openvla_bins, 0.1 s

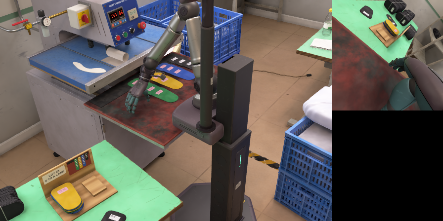R -135 -24 1943, 0 80 60, -61 48 -63, 96, tips 15 -18 120, 21 112 122, 4 112 122, -12 112 119, -28 109 98. Base. Camera 1296, -5 -81 -58

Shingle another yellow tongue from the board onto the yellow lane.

117 138 116 128 130 129 255 128 128 128 128 128 128 128 128 128 128 128 128 128 128 128 128 128 128
